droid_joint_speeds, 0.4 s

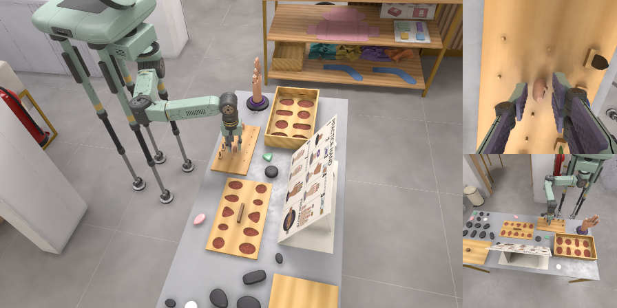R joints 64 96 -85 87 -84 95 91, 757 -191 44, 0 1 -100, -92 -40 0, 30. Torso joints 610. Base. Camera 1274 -1027 1125, -36 55 -75, 89 44 -10

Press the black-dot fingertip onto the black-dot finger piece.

[0.00, -0.01, -0.01, 0.00, -0.01, -0.01, 0.00, 1.00, 0.000, 0.000, 0.000, 0.000]
